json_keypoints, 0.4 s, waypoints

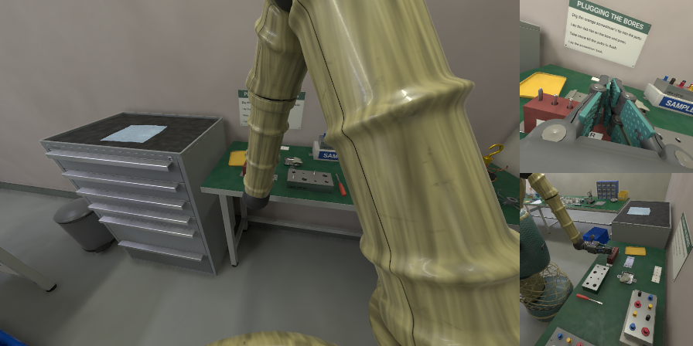R 745 -176 97, 93 -37 -1, -37 -93 0, 4. Base. Camera 136 -19 466, 80 -17 -57, -21 -98 0
{"arm": {"points": [633.9, -131.2, 98.2, 749.8, -164.4, 96.8, 740.9, -186.8, 96.9]}, "base": [0.0, 0.0, 0.000]}

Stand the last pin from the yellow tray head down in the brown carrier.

{"arm": {"points": [633.5, -131.2, 93.4, 748.7, -166.3, 92.0, 741.3, -184.9, 92.0]}}
